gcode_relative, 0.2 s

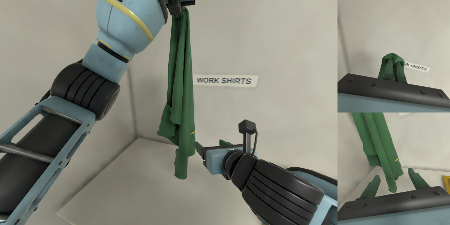R 441 -10 455, 88 38 -29, 40 -91 1, 77. L 586 136 878, 99 7 -8, 7 -100 0, 6. Base. Head 17 20. Camera 102 28 682, 90 28 -34, 30 -96 0

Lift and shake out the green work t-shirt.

T1 G91 G1 X1.7 Y13.0 Z5.0 A-0.5 B1.6 C-1.4 S77.0
T2 G91 G1 X4.5 Y0.3 Z-8.5 A0.0 B0.1 C5.3 S7.3
